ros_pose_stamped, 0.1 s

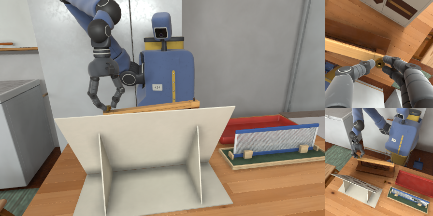R 678 -228 1045, -1 -1 -100, 52 -85 0, 18, tips 0 -21 177, 15 19 178, -15 20 178. Base. Camera 1411 -6 1283, -94 -1 -33, -1 100 -2
pose: {position: {x: 0.6776, y: -0.2280, z: 1.0451}, orientation: {x: 0.962, y: 0.271, z: -0.003, w: 0.003}}
gripper: {position: 0.0185}
thumb: {thumb_x: 0.0000, thumb_y: -0.0214, thumb_z: 0.1767}
index: {index_x: 0.0152, index_y: 0.0192, index_z: 0.1776}
middle: {middle_x: -0.0152, middle_y: 0.0199, middle_z: 0.1784}
base: {forward: 0.0000, left: 0.0000, turn_left: 0.000}

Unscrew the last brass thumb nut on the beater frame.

pose: {position: {x: 0.6774, y: -0.2268, z: 1.0450}, orientation: {x: 0.984, y: 0.180, z: -0.004, w: 0.002}}
gripper: {position: 0.0255}
thumb: {thumb_x: 0.0000, thumb_y: -0.0255, thumb_z: 0.1767}
index: {index_x: 0.0152, index_y: 0.0243, index_z: 0.1776}
middle: {middle_x: -0.0152, middle_y: 0.0249, middle_z: 0.1784}
